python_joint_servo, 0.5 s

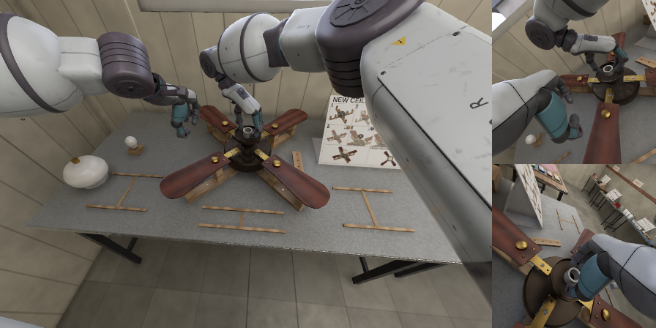R joints 130 -9 -125 53 119 -107 172, 775 100 195, -1 1 -100, -50 -87 0, 43, tips 21 26 153, 34 90 154, 9 90 155. L joints 144 68 -116 130 62 -65 67, 640 263 274, 0 0 -100, -100 3 0, 16, tips 24 -32 133, 26 -83 135, 9 -54 93. Torso joints 430. Base. Camera 216 13 621, 66 11 -75, 16 -99 0
right.servo_j([2.271, -0.157, -2.174, 0.930, 2.079, -1.860, 3.007])
right.gripper.move(0.043)
right.move_thumb(0.021, 0.026, 0.153)
right.move_index(0.034, 0.090, 0.154)
right.move_middle(0.009, 0.090, 0.155)
left.servo_j([2.512, 1.190, -2.023, 2.264, 1.083, -1.139, 1.174])
left.gripper.move(0.016)
left.move_thumb(0.024, -0.032, 0.133)
left.move_index(0.026, -0.083, 0.135)
left.move_middle(0.009, -0.054, 0.093)
torso.move(0.430)
base.move(0.000, 0.000, 0.000)

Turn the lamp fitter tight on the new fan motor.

right.servo_j([2.236, -0.039, -1.972, 1.199, 1.628, -1.845, 2.695])
left.servo_j([2.515, 1.190, -2.022, 2.265, 1.085, -1.141, 1.173])
torso.move(0.429)
